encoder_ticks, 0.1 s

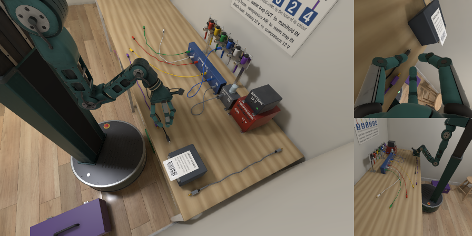R joints -14 -5 136 -16 -90 119, 417 -63 836, 31 -70 -64, -66 -64 38, 30, tips 0 -23 152, 20 11 152, -20 12 152. Torso joints 577. Base. Camera 441 -419 1432, 3 55 -84, 99 9 9
1892,1987,3591,1864,1019,3398,30,0,-23,152,20,11,152,-20,12,152,577,0,0,2048

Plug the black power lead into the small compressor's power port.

1892,1994,3602,1864,1002,3393,30,0,-23,153,19,11,153,-20,12,152,552,0,0,2048
